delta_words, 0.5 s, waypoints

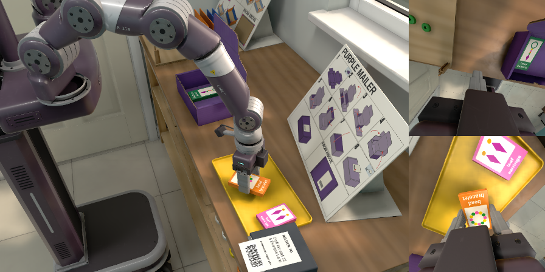R 70 749 684, 2 100 0, -49 1 -87, 55. L -161 641 1322, 0 100 0, 36 0 -93, 0. Base. Camera 793, -4 65 76, 100 7 0

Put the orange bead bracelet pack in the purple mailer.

R left 22 up 70 away 109 ccw 17 close 10 L left 1 away 1 tipaway 0 B500500500
